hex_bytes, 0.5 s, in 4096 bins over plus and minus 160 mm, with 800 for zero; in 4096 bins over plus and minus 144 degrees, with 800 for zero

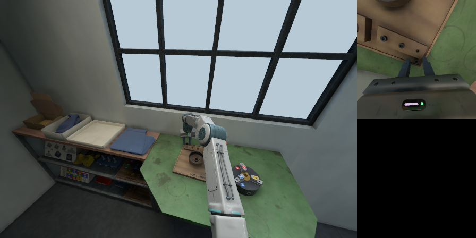R 66 691 753, 0 100 1, -99 0 -17, 32. Base. Camera 736, 0 53 85, 100 0 0

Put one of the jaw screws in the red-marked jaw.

7F67FF819800800800FF9800800800
